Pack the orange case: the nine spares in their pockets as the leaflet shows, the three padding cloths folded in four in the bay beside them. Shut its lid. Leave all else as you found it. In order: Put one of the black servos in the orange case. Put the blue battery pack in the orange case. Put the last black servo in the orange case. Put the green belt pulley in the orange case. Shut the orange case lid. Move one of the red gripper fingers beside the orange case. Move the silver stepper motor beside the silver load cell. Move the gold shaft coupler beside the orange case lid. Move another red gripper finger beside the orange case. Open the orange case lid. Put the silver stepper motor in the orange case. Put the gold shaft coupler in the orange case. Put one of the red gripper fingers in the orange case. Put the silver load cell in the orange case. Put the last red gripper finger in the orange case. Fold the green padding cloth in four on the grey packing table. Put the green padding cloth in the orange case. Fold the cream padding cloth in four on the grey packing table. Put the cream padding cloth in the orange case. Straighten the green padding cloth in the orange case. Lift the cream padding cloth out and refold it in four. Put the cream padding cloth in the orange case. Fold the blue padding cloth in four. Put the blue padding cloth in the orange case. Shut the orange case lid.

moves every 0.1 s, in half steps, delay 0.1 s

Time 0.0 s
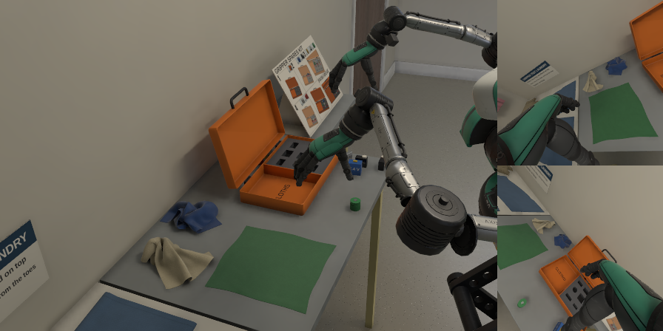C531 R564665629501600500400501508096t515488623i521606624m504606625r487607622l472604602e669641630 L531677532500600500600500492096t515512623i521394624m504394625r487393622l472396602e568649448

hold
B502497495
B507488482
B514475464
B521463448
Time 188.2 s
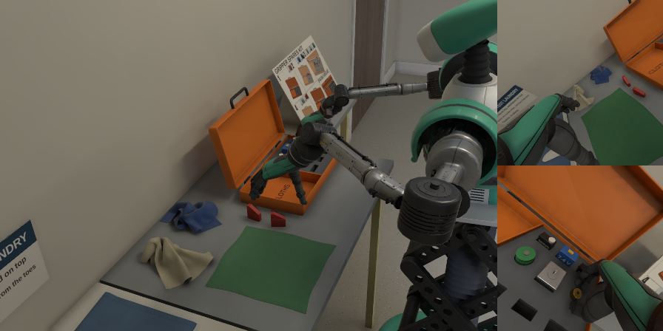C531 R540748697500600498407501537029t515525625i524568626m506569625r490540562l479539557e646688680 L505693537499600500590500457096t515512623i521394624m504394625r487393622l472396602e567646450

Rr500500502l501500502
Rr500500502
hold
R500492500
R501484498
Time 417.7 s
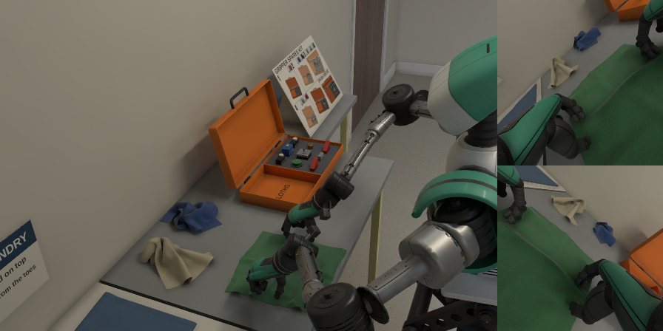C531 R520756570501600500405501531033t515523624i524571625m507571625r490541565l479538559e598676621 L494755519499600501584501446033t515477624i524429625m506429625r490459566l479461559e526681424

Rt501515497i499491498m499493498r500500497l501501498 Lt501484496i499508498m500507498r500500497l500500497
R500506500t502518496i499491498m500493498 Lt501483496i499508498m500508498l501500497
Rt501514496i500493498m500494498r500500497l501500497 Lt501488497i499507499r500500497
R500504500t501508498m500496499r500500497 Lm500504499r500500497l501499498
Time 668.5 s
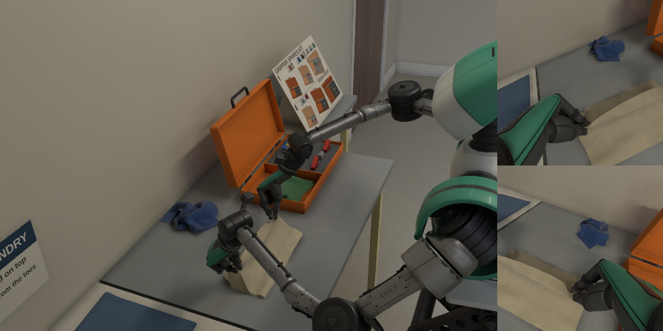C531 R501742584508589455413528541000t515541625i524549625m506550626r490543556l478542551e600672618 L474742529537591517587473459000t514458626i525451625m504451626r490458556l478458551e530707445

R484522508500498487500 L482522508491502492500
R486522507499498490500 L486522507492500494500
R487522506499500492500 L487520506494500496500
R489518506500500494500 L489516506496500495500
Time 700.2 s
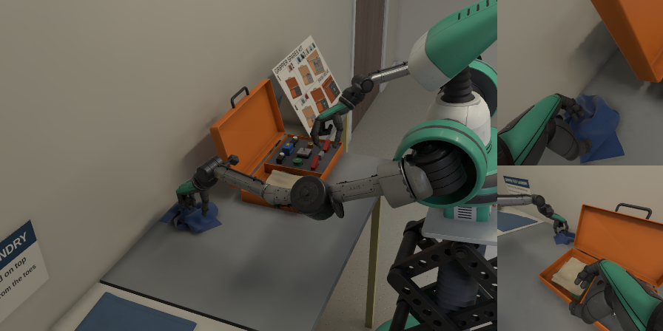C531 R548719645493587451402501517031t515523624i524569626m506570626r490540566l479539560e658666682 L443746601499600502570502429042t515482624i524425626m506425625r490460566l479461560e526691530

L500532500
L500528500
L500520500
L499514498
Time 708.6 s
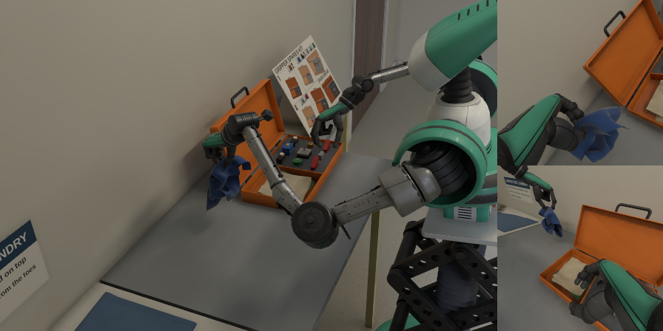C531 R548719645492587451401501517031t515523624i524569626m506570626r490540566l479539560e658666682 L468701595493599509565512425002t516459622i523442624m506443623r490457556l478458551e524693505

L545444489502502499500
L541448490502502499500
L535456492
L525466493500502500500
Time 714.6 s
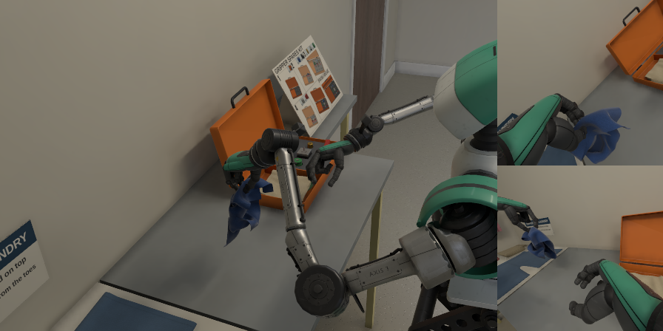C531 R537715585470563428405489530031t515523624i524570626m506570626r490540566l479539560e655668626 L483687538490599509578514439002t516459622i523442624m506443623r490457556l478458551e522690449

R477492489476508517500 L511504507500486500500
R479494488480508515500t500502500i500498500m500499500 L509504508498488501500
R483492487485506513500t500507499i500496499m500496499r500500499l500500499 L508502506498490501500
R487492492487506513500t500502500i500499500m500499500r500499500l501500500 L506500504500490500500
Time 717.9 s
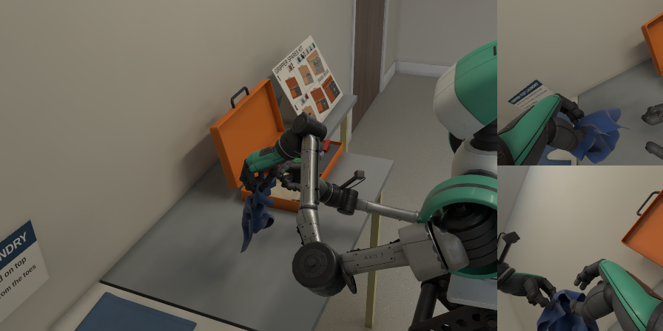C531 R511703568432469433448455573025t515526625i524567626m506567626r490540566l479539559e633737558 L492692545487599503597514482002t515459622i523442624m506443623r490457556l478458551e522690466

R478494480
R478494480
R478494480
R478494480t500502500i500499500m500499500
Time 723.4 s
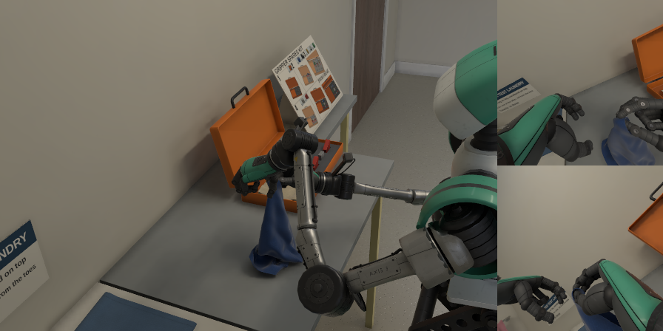C531 R502697560431489429434469569000t515543622i523555624m506555624r490543556l478542551e632730586 L490693542497598521596509472047t515484624i524423625m506423625r490459566l479461560e524696455

R510470511504482467500e485340661 L484480465516506492500e504504461
R509472514504484469500e485338623 L485480467515506493500e504502463
R508474512505484471500e487344587 L485482469514506491500
R507474508504484475500e487356561 L489486472514506491500
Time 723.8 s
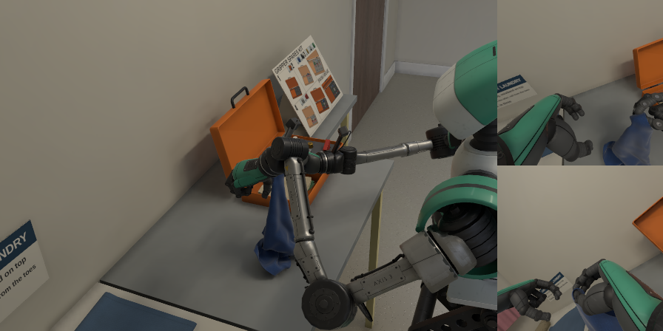C531 R504692562439504421422483560000t515543622i523555624m506555624r490543556l478542551e630702617 L487689536503595532595508469047t515484624i524422625m506423625r490460566l479461560e525698448

R507476508505488477500e489366542 L489490474513504494500
R506480506506490481500e490378527 L490494476511504494500
R505480509508492485500e492394515 L491494480509504495500
R503490508e494428506 L496498489
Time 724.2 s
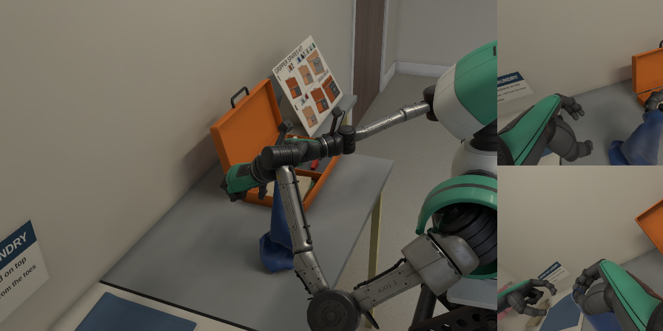C531 R506687564447514417415495553000t515543622i523555624m506555623r490543556l478542551e628675627 L485686531509591540594506467047t515484624i524422625m506423625r490460566l479461560e527699442

R501498504503498495500e494456502 L499498496502500499500
Re494468500
Re491470499
Re493468498
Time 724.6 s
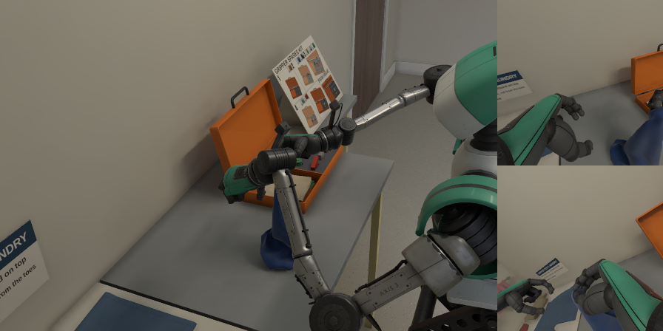C531 R506687565449518416414498552000t515543622i523555624m506555623r490543556l478542551e627665628 L484686530510590542594505466047t515484624i524422625m506423625r490460566l479461560e527700441

Re491464497
Re485460494
Re490456495
Re485452492
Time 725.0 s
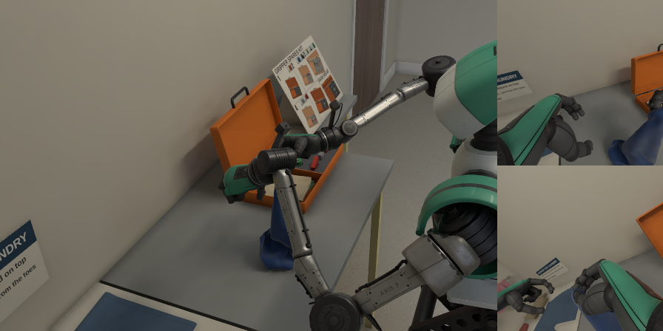C531 R506686565449518416414497551000t515543622i523555624m506555623r490543556l478542551e625657627 L485686529510590542594505466047t515484624i524422625m506423625r490460566l479461560e527700441

R499496498e483442487 Le503492497
Re477440482
R499500498501500497500e475434477 L501502497t500498500i500501500m500501500
R501486502508498493500e490432476 L495506485507502496500t500495500i500505500m500504500
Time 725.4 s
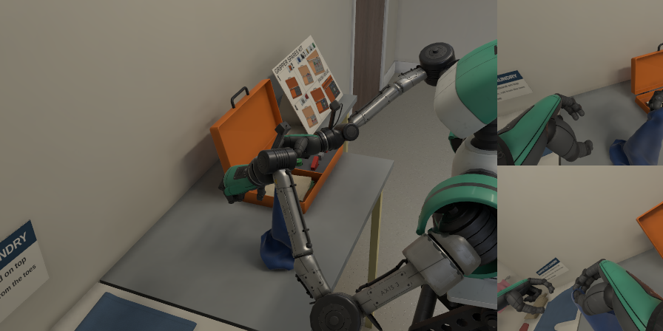C531 R507686565449518416414497551000t515543622i523555624m506555623r490543556l478542551e622647625 L485686530510590542594505466047t515484624i524422625m506423625r490460566l479461560e527699441

R503468508517494488500e510436480 L491510467516504490500t500495500
R506458506527494485500 L490520451523506488500t500498500i500501500m501500500
R508452506531496485500 L492524446527506487500t500494499i500502500m500502500r500500499l500500499
R508450504533496487500 L492530444529506486500t500499500i500501500m500500501r500499500l500501500
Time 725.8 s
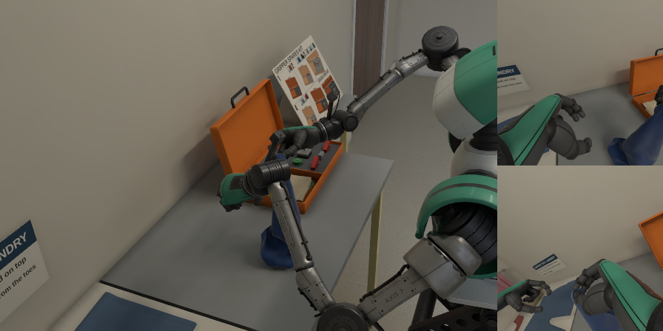C531 R507682567453530417413498549000t515543622i523555624m506555623r490543556l478542551e622634620 L483688524516586549593503464039t515480624i524427625m506426625r490460566l479461560e531703435

R506450504535494486500 L490532444528506484500t500494499i500504500m500503500r500500499l500500499
R504452505536496488500e521462480 L490534444527506485500t500501500i500501500m500501500r500500501l501500500
R506452504534496489500e518474485 L490534446527506485500i500499500
R506456506533498491500e513492496 L491532448525506487500l500500501
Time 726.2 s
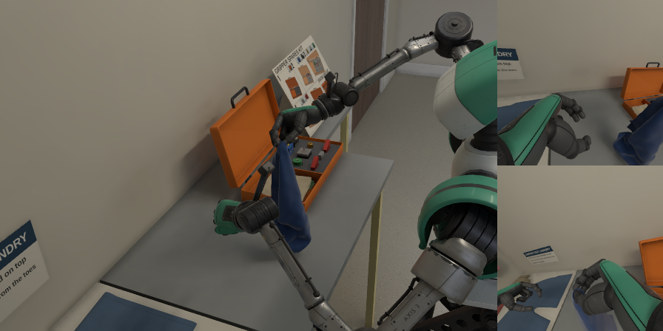C531 R508673568460553425411496545000t515543622i523555624m506555623r490543556l478542551e627624616 L482694514526572564592501461033t515476624i524429625m506427625r490460565l479461559e541710426

R505460503528496490500e508504504 L494526456521504489500i500499500
R504470505521498493500e502506506 L495518468516504492500
R503480501513498496500e499504503 L495514479511502494500
L496508489
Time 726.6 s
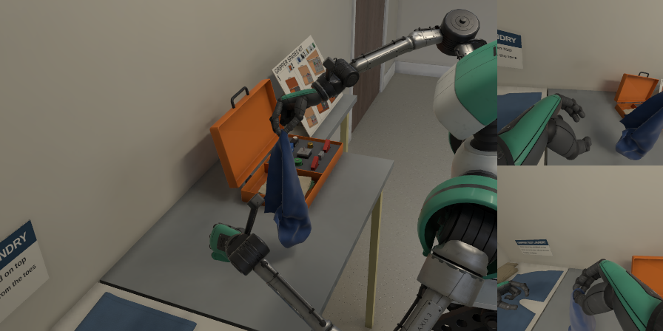C531 R510666569465569436410493542000t516543622i523555624m506555623r490543556l478542551e629623616 L480699505534559573591500458036t515478624i524427625m506427625r490460566l478461560e549715423

R500498500 L501504496501500497500
R500498500500500500500
hold
hold
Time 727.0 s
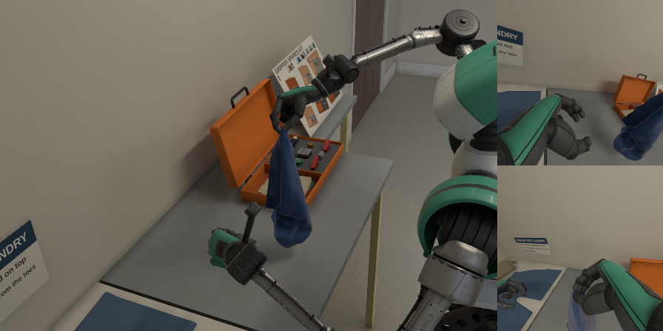C531 R510665569466571438409493542000t516543622i523555624m506555623r490543556l478542551e629623616 L480700503535557574591500458036t515478624i524427625m506427625r490460566l478461560e550716423

hold
hold
hold
hold
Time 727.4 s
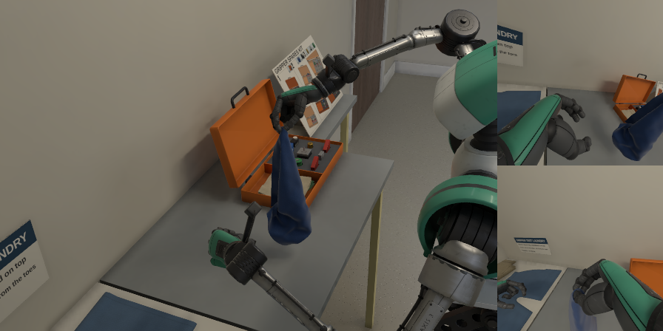C531 R510665569466571438409493542000t516543622i523555624m506555623r490543556l478542551e629623616 L480700503535557574591500458036t515478624i524427625m506427625r490460566l478461560e550716423

hold
hold
hold
hold
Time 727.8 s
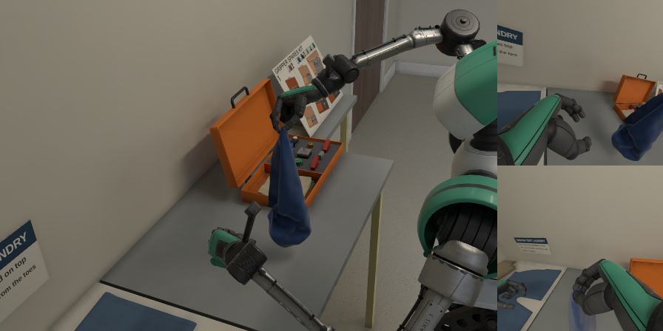C531 R510665569466571438409493542000t516543622i523555624m506555623r490543556l478542551e629623616 L480700503535557574591500458036t515478624i524427625m506427625r490460566l478461560e550716423

hold
hold
hold
hold
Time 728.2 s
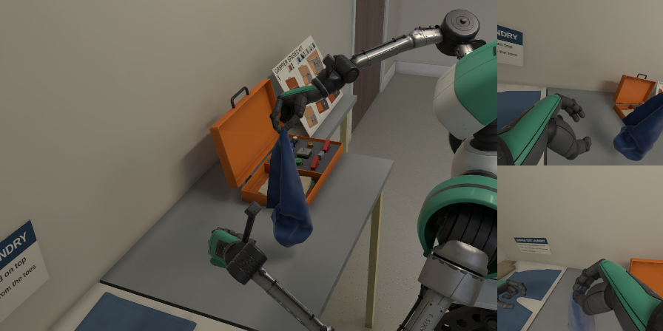C531 R510665569466571438409493542000t516543622i523555624m506555623r490543556l478542551e629623616 L480700503535557574591500458036t515478624i524427625m506427625r490460566l478461560e550716423

hold
hold
hold
hold
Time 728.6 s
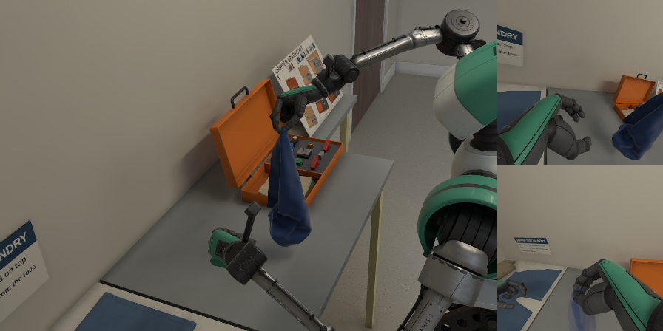C531 R510665569466571438409493542000t516543622i523555624m506555623r490543556l478542551e629623616 L480700503535557574591500458036t515478624i524427625m506427625r490460566l478461560e550716423

hold
hold
hold
hold
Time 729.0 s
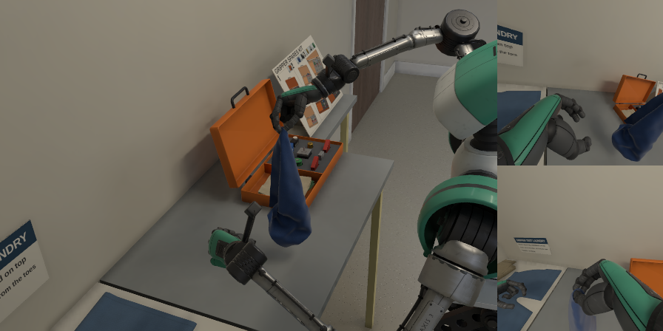C531 R510665569466571438409493542000t516543622i523555624m506555623r490543556l478542551e629623616 L480700503535557574591500458036t515478624i524427625m506427625r490460566l478461560e550716423

hold
hold
hold
hold
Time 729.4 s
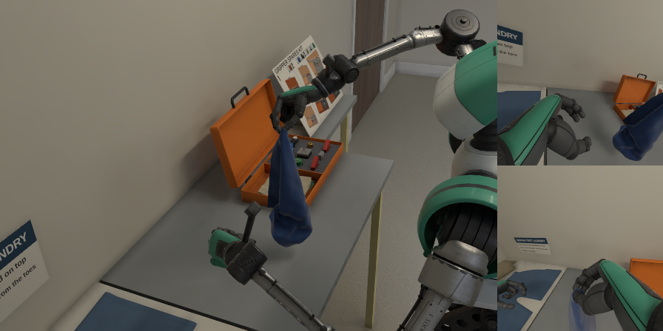C531 R510665569466571438409493542000t516543622i523555624m506555623r490543556l478542551e629623616 L480700503535557574591500458036t515478624i524427625m506427625r490460566l478461560e550716423

hold
hold
R500500500503496501500
R499498498506494500500e495516510
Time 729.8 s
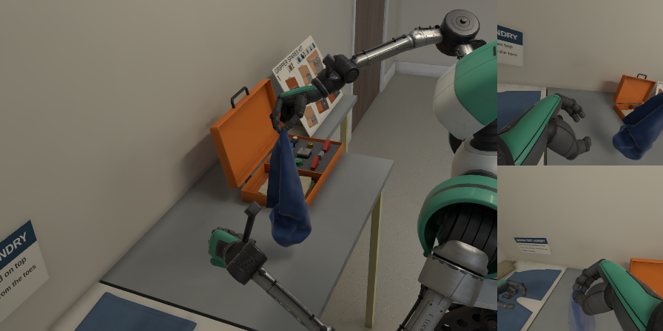C531 R510665569466571438409493542000t516543622i523555624m506555623r490543556l478542551e629623616 L480700503535557574591500458036t515478624i524427625m506427625r490460566l478461560e550716423

R501498497511490501500
R501498496513486502500e489530516
R502498493518480502500
R500496494520478502500
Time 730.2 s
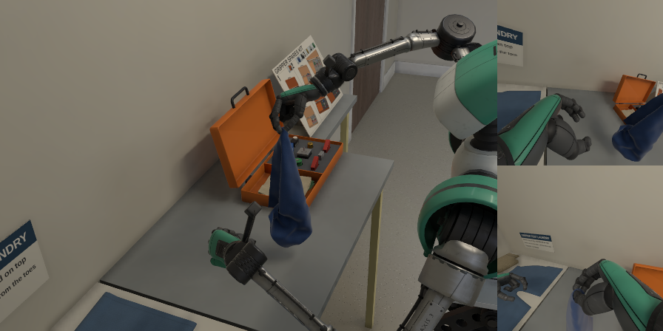C531 R510665569470575441406489533000t516543622i523555624m506555623r490543556l478542551e628627618 L480700503535557574591500458036t515478624i524427625m506427625r490460566l478461560e550716423

R501496491522476501500
R501498491520476502500 L500500500
R501498491520476504500
R501498491520476504500
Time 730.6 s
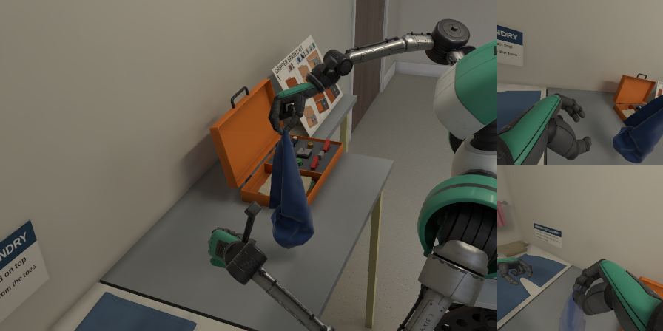C531 R510665567479583448402485515000t516543622i523555624m506555623r490543556l478542551e624630619 L480700503535557574591500458036t515478624i524427625m506427625r490460566l478461560e550716423

R501498491522476501500
R501496491522476501500
R501498491522476501500
R501498491522476503500
